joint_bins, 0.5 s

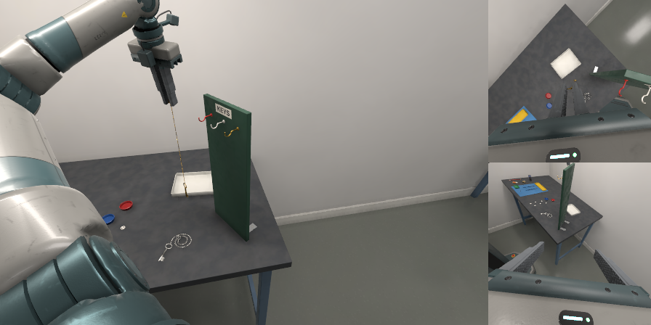R joints 80 28 -44 86 -71 89 -39, 640 -37 1311, -8 77 -63, 99 16 7, 128. L joints 11 101 14 91 -87 104 21, 441 708 1303, 19 14 -97, 36 -93 -7, 15. Torso joints 798. Camera 118 65 1541, 58 58 -57, 71 -71 0

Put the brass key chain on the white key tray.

128 128 128 128 128 128 128 255 95 139 127 81 131 81 125 0 128
